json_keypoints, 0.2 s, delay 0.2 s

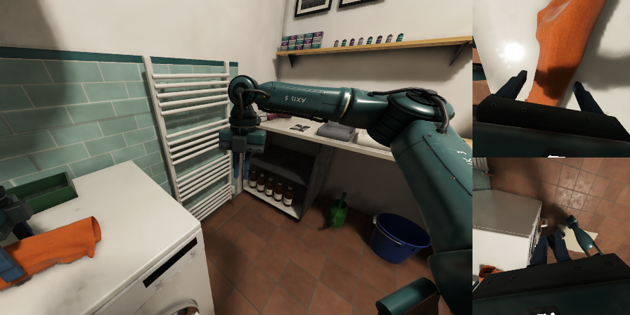R 454 -153 142, -9 5 -100, -54 -84 1, 16. L 443 344 45, -13 -5 -99, 91 38 -14, 92. Base. Camera 116 -28 386, 84 -27 -47, -31 -95 0
{"right": {"points": [464.4, -158.5, 261.2, 463.9, -137.9, 141.6, 444.5, -167.9, 141.8]}, "left": {"points": [458.7, 350.4, 163.5, 494.5, 365.5, 36.9, 392.0, 322.9, 52.4]}, "base": [0.0, 0.0, 0.000]}

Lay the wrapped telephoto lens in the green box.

{"right": {"points": [464.4, -158.7, 261.1, 463.9, -138.0, 141.6, 444.5, -168.1, 141.8]}, "left": {"points": [457.6, 350.5, 155.9, 478.5, 359.3, 31.7, 406.2, 329.2, 42.5]}, "base": [-0.1, 0.0, 0.000]}
